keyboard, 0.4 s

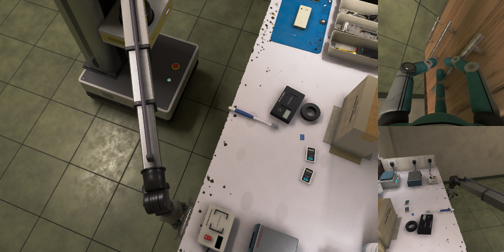R -47 1217 120, 23 97 -8, 91 -25 -34, 18, tips 0 -18 147, 16 7 146, -14 6 146. Camera 1242, 0 93 38, 100 0 0

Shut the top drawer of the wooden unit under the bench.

> a21 r3 w9 k1 l2 z5 index -1 2 0 middle -1 2 1
